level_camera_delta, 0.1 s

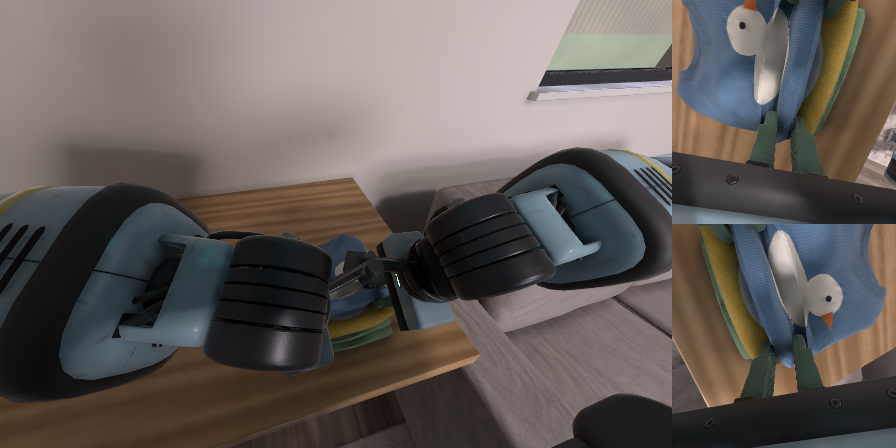R 71 316 218, -25 88 40, -20 -45 87, 19. L -38 317 182, 1 89 46, 27 44 -85, 15. Base. Head -16 38. Camera 1165, 0 62 78, 100 0 0

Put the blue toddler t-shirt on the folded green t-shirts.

R501496496498499499506 L501496497498500499505
